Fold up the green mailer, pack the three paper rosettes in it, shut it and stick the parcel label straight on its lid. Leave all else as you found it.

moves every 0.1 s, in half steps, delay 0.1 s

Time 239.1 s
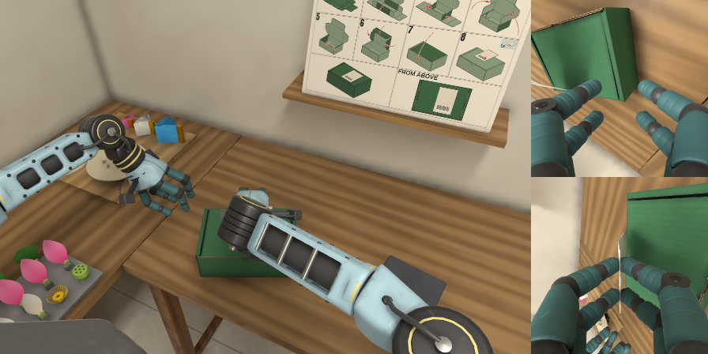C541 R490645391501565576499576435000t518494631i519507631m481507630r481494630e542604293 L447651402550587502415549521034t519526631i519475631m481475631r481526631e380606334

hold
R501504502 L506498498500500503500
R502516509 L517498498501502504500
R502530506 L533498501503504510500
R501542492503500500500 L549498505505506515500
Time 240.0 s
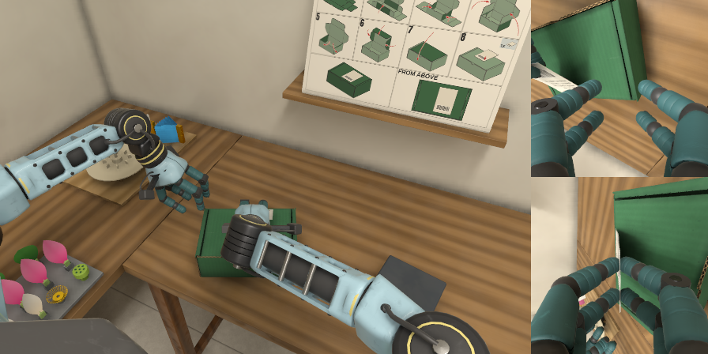C541 R490654389501562578499578438000t518494631i519507631m481507630r481494630e544608293 L456651403541591502412539526034t519526631i519475631m481475631r481526631e388602340

R500538476510500499500 L561496506506510519500e569472528
R500526484 L551496504505508515500
L535496501503506510500
R500504494
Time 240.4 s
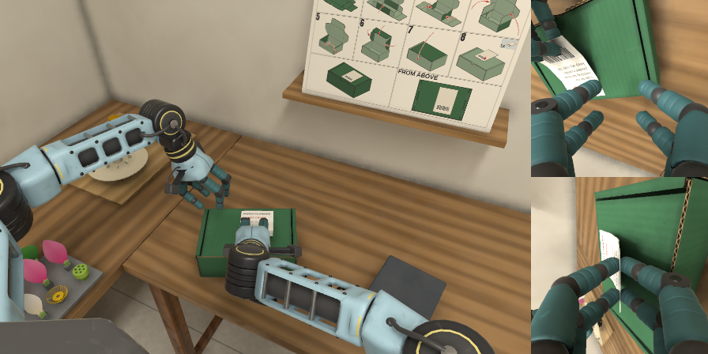C541 R490661385501557582499582443000t518494631i519507631m481507630r481494630e546611292 L466651405530595502409528532034t519526631i519475631m481475631r481526631e399598345

hold
hold
hold
hold
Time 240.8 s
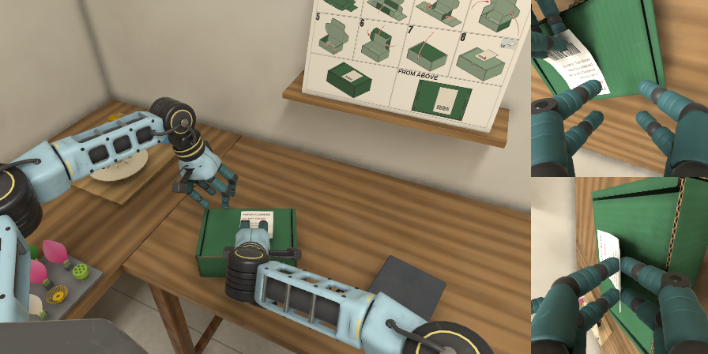C541 R490662385501557582499582443000t518494631i519507631m481507630r481494630e546612292 L468651405528596502409525533034t519526631i519475631m481475631r481526631e402597346

hold
hold
R502498496
hold
hold
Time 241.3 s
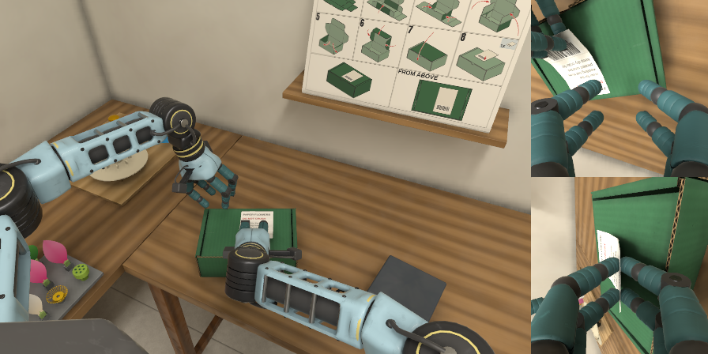C541 R490662385501557582499582443000t518494631i519507631m481507630r481494630e547612292 L468651405528596502409525533034t519526631i519475631m481475631r481526631e402597346

hold
L514504501504500505500
L532508507507500508500
L554514511513500512500
L574520516517500517500
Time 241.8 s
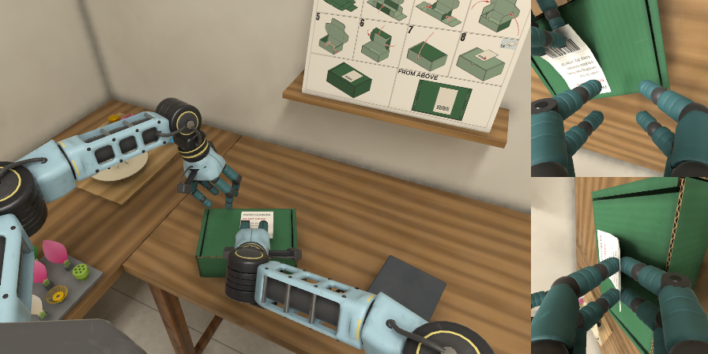C541 R490662385501557582499582443000t518494631i519507631m481507630r481494630e547612292 L471652406525597504409522534034t519526631i519475631m481475631r481526631e404596347

L582524516520500517500
L587528515520500520500
L580538510518500521500
L570546505515500521500
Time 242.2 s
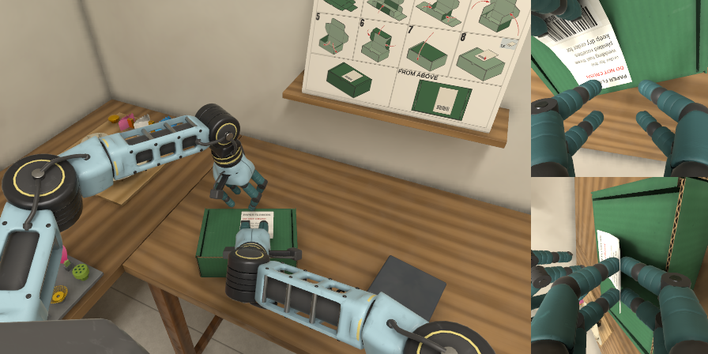C541 R490662385501557582499582443000t518494631i519507631m481507630r481494630e547612292 L484656409515598514407509536034t519526631i519475631m481475631r481526631e417596350

L548546501510500515500
L526538499
L509528498
L500520497
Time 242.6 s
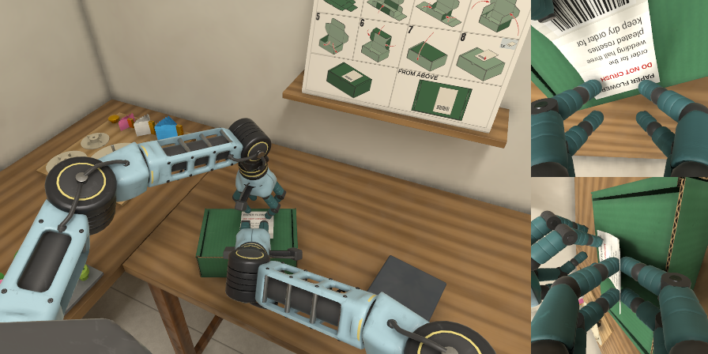C541 R490662385501557582499582443000t518494631i519507631m481507630r481494630e547612292 L492664410506598519407499536034t519526631i519475631m481475631r481526631e430598351

R500498497 L499514496
hold
hold
Rt500504498i500496499m500496498r500503499 Li500499500
